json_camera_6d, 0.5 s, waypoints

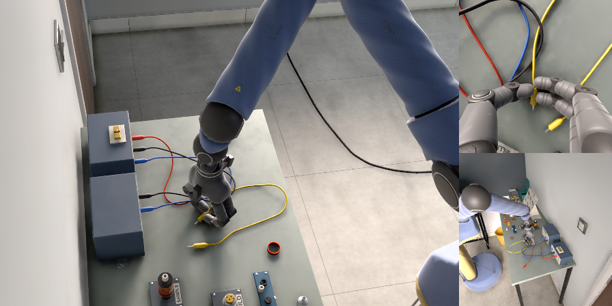R -53 151 1480, -5 63 78, 76 53 -38, 1, tips 0 -14 158, 15 6 160, -15 12 160. Base. Camera 1248, 6 -63 -77
{"arm": {"position": [-0.053, 0.151, 1.480], "rotation": [0.651, -0.571, 0.500, 0.757, 0.530, -0.381], "gripper": 0.001, "thumb": [0.000, -0.014, 0.158], "index": [0.015, 0.006, 0.160], "middle": [-0.015, 0.012, 0.160]}, "base": [0.000, 0.000, 0.000]}

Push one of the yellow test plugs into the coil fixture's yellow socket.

{"arm": {"position": [-0.053, 0.123, 1.453], "rotation": [0.677, -0.552, 0.486, 0.734, 0.549, -0.400], "gripper": 0.000, "thumb": [0.000, -0.008, 0.155], "index": [0.015, 0.003, 0.158], "middle": [-0.015, 0.007, 0.158]}, "base": [0.000, 0.000, 0.000]}
